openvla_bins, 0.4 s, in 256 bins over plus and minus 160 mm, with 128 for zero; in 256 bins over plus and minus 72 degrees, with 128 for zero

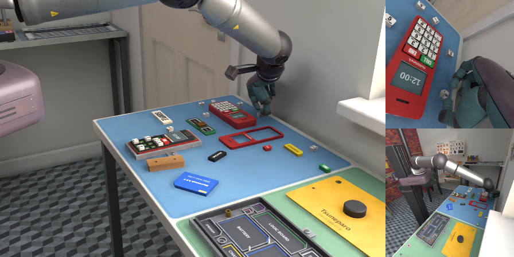R 183 -42 1155, 22 86 46, -26 -40 88, 9, tips 18 30 106, 18 64 108, 7 44 74, -10 40 66, -21 39 60. Base. Camera 450, 0 -91 -41

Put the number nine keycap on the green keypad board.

129 130 129 128 128 128 24 128 128 128 128 128 128 128 128 128 128 128 128 128 128 128 128 128 128
